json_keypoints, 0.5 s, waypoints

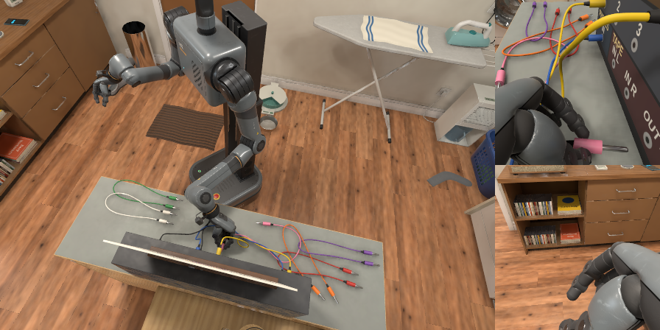R 484 -254 169, 46 30 -83, 32 -93 -16, 11, tips 17 27 124, 25 65 125, 6 44 75, -13 40 67. L 342 565 37, 42 39 -82, 81 -57 15, 1, tips 16 -35 123, 25 -59 124, 6 -45 63, -14 -43 56. Base. Camera 456 823 1076, -33 -41 -85, -83 56 5
{"right": {"points": [428.0, -290.1, 269.0, 478.6, -239.5, 171.4, 488.7, -268.7, 166.5], "thumb": [17.1, 26.8, 123.7], "index": [25.2, 65.4, 124.8], "middle": [5.6, 43.9, 74.6], "ring": [-13.1, 40.2, 66.7]}, "left": {"points": [290.8, 519.0, 135.5, 350.1, 559.3, 38.7, 333.2, 571.2, 35.6], "thumb": [15.6, -34.8, 122.9], "index": [24.6, -59.3, 124.2], "middle": [5.6, -45.0, 63.5], "ring": [-13.5, -42.6, 56.3]}, "base": [0.0, 0.0, 0.000]}

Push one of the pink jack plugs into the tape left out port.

{"right": {"points": [427.8, -290.2, 268.9, 478.5, -239.6, 171.3, 488.6, -268.6, 166.5], "thumb": [17.0, 26.5, 123.8], "index": [25.4, 65.3, 124.8], "middle": [5.6, 43.8, 74.1], "ring": [-13.2, 40.0, 66.6]}, "left": {"points": [293.4, 513.2, 139.1, 350.0, 557.1, 42.3, 333.2, 567.6, 39.2], "thumb": [17.5, -39.8, 121.8], "index": [24.0, -53.4, 122.0], "middle": [5.6, -44.5, 63.8], "ring": [-13.4, -42.5, 56.5]}}
